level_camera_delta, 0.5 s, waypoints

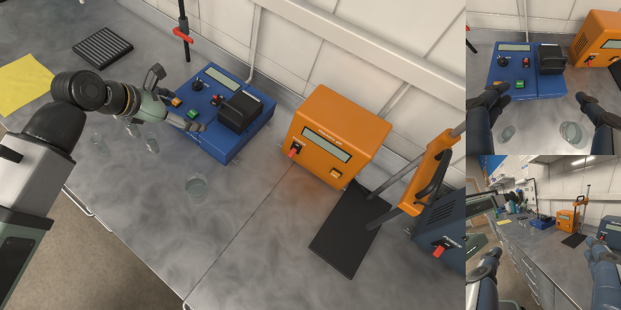R 174 416 -325, -19 19 96, 98 2 19, 126, tips 0 -75 146, 12 74 147, -12 74 147. L -92 525 400, 55 73 41, 68 -9 -73, 103, tips 0 60 146, 12 -59 147, -12 -59 147. Camera 721, 4 87 48, 100 -4 0

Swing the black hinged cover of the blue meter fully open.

R500500500500500500500 L599567533509484507501t500500500i500499499m500499499
